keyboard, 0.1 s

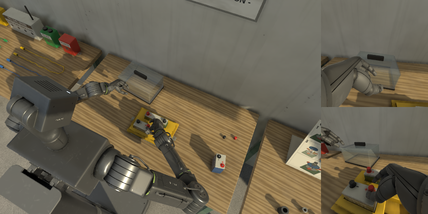R -62 1104 531, -63 72 31, 44 0 90, 16, tips 13 19 105, 12 59 105, 6 36 61, -8 33 53, -18 34 47. L -188 1021 705, 69 72 -8, -11 0 -99, 16, tips 13 -19 105, 13 -59 106, 5 -37 62, -8 -34 55, -18 -33 50. Base. Camera 1187, 0 86 50, 100 0 0

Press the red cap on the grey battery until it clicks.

R> r4 s1 x1 little 0 -1 1
